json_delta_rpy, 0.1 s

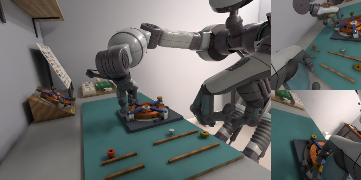R 770 44 72, -1 -6 -100, -68 -73 5, 9, tips 24 37 133, 26 77 135, 9 55 78. L 642 389 125, 0 0 -100, -86 51 0, 17, tips 24 -32 133, 26 -84 135, 9 -54 93. Base. Camera 923 626 313, -30 -92 -25, -94 33 -9

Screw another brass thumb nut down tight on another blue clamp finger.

{"right": {"position": {"x": -0.6, "y": -0.7, "z": -2.9}, "grip": 0.00}}
